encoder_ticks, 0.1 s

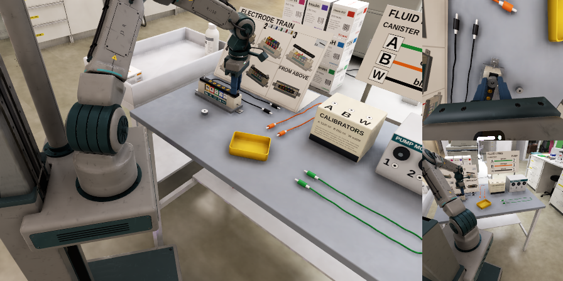R joints -71 46 -53 94 41 61 45, 499 323 85, 0 0 -100, -63 -77 0, 22. Torso joints 534. Base. Camera 163 -617 637, 20 75 -62, 97 -23 4
1238,2571,1447,3118,2513,2742,2563,22,534,0,0,2048

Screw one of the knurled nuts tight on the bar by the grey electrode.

1202,2611,1374,3118,2579,2783,2838,0,534,0,0,2048
